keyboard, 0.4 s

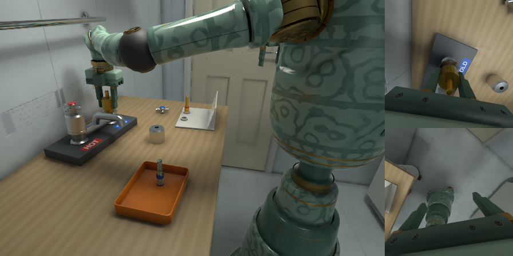R 361 205 1093, 0 100 0, 81 0 58, 110. L -285 307 772, 0 100 0, 98 0 -20, 40. Base. Camera 409, 2 45 89, 100 -3 0

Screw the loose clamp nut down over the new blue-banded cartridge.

L> a1 e47 x9
